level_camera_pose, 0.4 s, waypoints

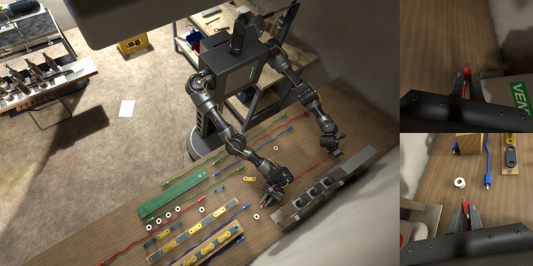R 383 1255 230, -38 76 -52, -78 5 63, 16. L 891 1250 535, 66 75 -4, 23 -25 -94, 14. Base. Camera 2145, 1 88 48, 100 -1 0
R596814308462576448422505563016 L723812384566575496523475406014 B500500500

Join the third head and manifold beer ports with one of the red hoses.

R593780312465576446423510563000 L719779388568573493523470407000
